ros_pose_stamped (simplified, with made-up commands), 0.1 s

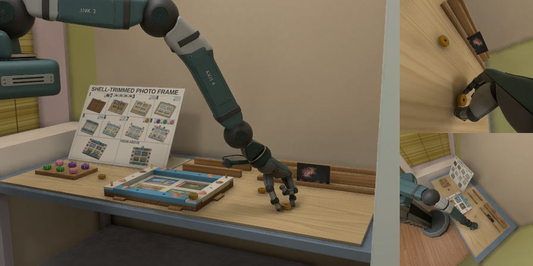R 648 -317 824, -1 -38 -92, 100 -1 0, 23, tips 15 20 124, 15 73 125, 6 43 74. Base. Camera -268 -1136 1259, 60 78 -19, 79 -61 -1
pose: {position: {x: 0.6481, y: -0.3171, z: 0.8240}, orientation: {x: 0.697, y: 0.690, z: -0.141, w: 0.137}}
gripper: {position: 0.0229}
thumb: {thumb_x: 0.0149, thumb_y: 0.0201, thumb_z: 0.1245}
index: {index_x: 0.0155, index_y: 0.0725, index_z: 0.1253}
middle: {middle_x: 0.0064, middle_y: 0.0434, middle_z: 0.0743}
base: {forward: 0.0000, left: 0.0000, turn_left: 0.000}

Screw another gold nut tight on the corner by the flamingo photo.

pose: {position: {x: 0.6480, y: -0.3172, z: 0.8233}, orientation: {x: 0.697, y: 0.690, z: -0.141, w: 0.136}}
gripper: {position: 0.0179}
thumb: {thumb_x: 0.0149, thumb_y: 0.0251, thumb_z: 0.1245}
index: {index_x: 0.0145, index_y: 0.0685, index_z: 0.1253}
middle: {middle_x: 0.0063, middle_y: 0.0440, middle_z: 0.0743}
